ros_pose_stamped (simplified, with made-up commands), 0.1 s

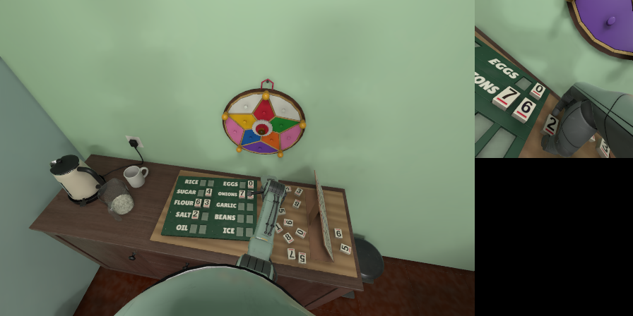R 620 -317 35, 1 0 -100, 93 -37 1, 30, tips 19 22 148, 20 90 150, 8 53 89, -13 48 80. Base. Head -16 49. Camera 105 -22 968, 63 -19 -75, -28 -96 0
pose: {position: {x: 0.6196, y: -0.3168, z: 0.0352}, orientation: {x: 0.828, y: 0.561, z: 0.002, w: 0.002}}
gripper: {position: 0.0300}
thumb: {thumb_x: 0.0193, thumb_y: 0.0223, thumb_z: 0.1485}
index: {index_x: 0.0198, index_y: 0.0903, index_z: 0.1502}
middle: {middle_x: 0.0083, middle_y: 0.0526, middle_z: 0.0891}
ring: {ring_x: -0.0133, ring_y: 0.0483, ring_z: 0.0797}
base: {forward: 0.0000, left: 0.0000, turn_left: 0.000}
head: {pan: -0.286, tilt: 0.850}

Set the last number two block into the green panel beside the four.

pose: {position: {x: 0.6193, y: -0.3165, z: 0.0352}, orientation: {x: 0.828, y: 0.561, z: 0.002, w: 0.002}}
gripper: {position: 0.0272}
thumb: {thumb_x: 0.0193, thumb_y: 0.0253, thumb_z: 0.1485}
index: {index_x: 0.0198, index_y: 0.0863, index_z: 0.1502}
middle: {middle_x: 0.0083, middle_y: 0.0526, middle_z: 0.0892}
ring: {ring_x: -0.0133, ring_y: 0.0484, ring_z: 0.0793}
base: {forward: 0.0000, left: 0.0000, turn_left: 0.001}
